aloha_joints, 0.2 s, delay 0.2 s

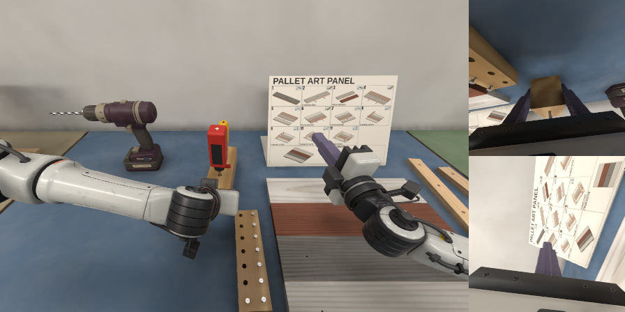R joints 38 62 -61 132 -28 -58 -1, 562 -221 176, 99 10 0, 0 0 -100, 0. L joints 86 26 -104 122 -148 83 -81, 500 44 29, 71 -8 -70, 11 99 0, 70. Torso joints 258. Base. Head 0 40. Camera 155 0 456, 77 0 -64, 0 -100 0
[1.495, 0.448, -1.819, 2.121, -2.579, 1.445, -1.413, 0.55, 0.659, 1.090, -1.062, 2.307, -0.495, -1.006, -0.016, 0.00, 0.258, 0.000, 0.000, 0.000, -0.001, 0.699]

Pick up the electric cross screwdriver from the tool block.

[1.497, 0.448, -1.818, 2.123, -2.576, 1.446, -1.414, 0.73, 0.659, 1.089, -1.063, 2.306, -0.495, -1.006, -0.016, 0.00, 0.258, 0.000, 0.000, 0.000, -0.002, 0.699]
